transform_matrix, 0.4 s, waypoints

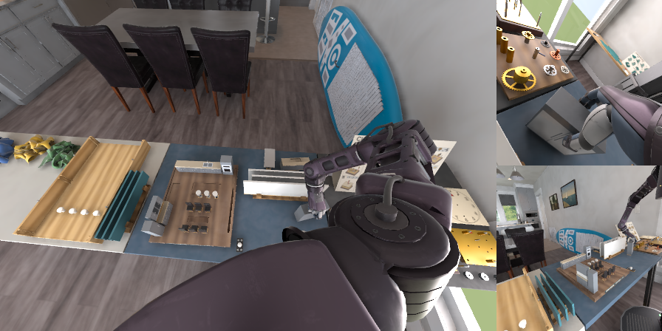R 196 -378 112, 0 0 -100, -98 19 0, 49, tips 13 9 105, 20 70 106, 5 69 105, -9 34 55, -18 33 50. Base. Head -25 58. Camera 113 -33 807, 48 -22 -85, -42 -91 0
matrix: -0.190 -0.982 0.002 0.196 -0.982 0.190 -0.001 -0.378 0.000 -0.002 -1.000 0.112; gripper: 0.049; thumb: 0.013 0.009 0.105; index: 0.020 0.070 0.106; middle: 0.005 0.069 0.105; ring: -0.009 0.034 0.055; little: -0.018 0.033 0.050
base: 0.000 0.000 0.000
head: -0.435 1.012

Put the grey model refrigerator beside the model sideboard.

matrix: -0.190 -0.982 0.002 0.196 -0.982 0.190 -0.001 -0.378 0.000 -0.002 -1.000 0.111; gripper: 0.023; thumb: 0.014 0.035 0.100; index: 0.019 0.057 0.104; middle: 0.005 0.056 0.103; ring: -0.008 0.034 0.053; little: -0.018 0.033 0.048
head: -0.432 1.012
